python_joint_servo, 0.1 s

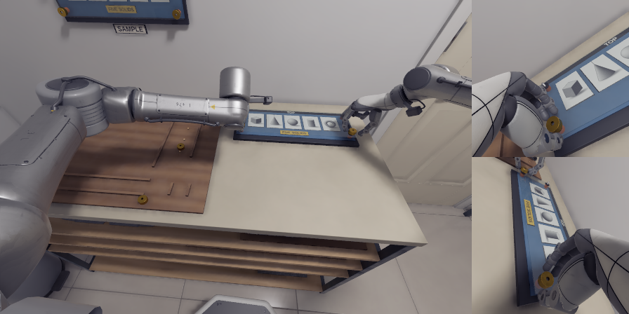R joints 69 69 -71 88 108 -49 -30, 712 -339 50, 0 -2 -100, 56 83 -1, 29, tips 15 28 134, 26 74 135, 7 74 135, -11 43 71. L joints 75 39 -79 104 43 -79 91, 703 51 49, 0 -1 -100, -100 -9 0, 30, tips 15 -28 134, 26 -74 135, 6 -73 136, -11 -44 71. Torso joints 594. Base. Camera 134 8 511, 66 7 -75, 11 -99 0
right.servo_j([1.202, 1.211, -1.234, 1.543, 1.882, -0.856, -0.522])
right.gripper.move(0.029)
right.move_thumb(0.015, 0.028, 0.134)
right.move_index(0.026, 0.074, 0.135)
right.move_middle(0.007, 0.074, 0.135)
right.move_ring(-0.011, 0.043, 0.071)
left.servo_j([1.313, 0.689, -1.374, 1.813, 0.758, -1.382, 1.589])
left.gripper.move(0.030)
left.move_thumb(0.015, -0.028, 0.134)
left.move_index(0.026, -0.074, 0.135)
left.move_middle(0.006, -0.073, 0.136)
left.move_ring(-0.011, -0.044, 0.071)
torso.move(0.594)
base.move(0.000, 0.000, 0.000)

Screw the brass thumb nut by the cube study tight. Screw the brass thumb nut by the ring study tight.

right.servo_j([1.205, 1.065, -1.101, 1.240, 2.094, -1.243, -1.127])
right.gripper.move(0.027)
right.move_thumb(0.016, 0.030, 0.134)
right.move_index(0.026, 0.071, 0.135)
right.move_middle(0.007, 0.071, 0.135)
right.move_ring(-0.011, 0.044, 0.070)
left.servo_j([1.358, 0.567, -1.375, 1.715, 0.830, -1.685, 1.962])
left.gripper.move(0.026)
left.move_thumb(0.015, -0.030, 0.134)
left.move_index(0.026, -0.070, 0.135)
left.move_middle(0.007, -0.070, 0.136)
torso.move(0.592)
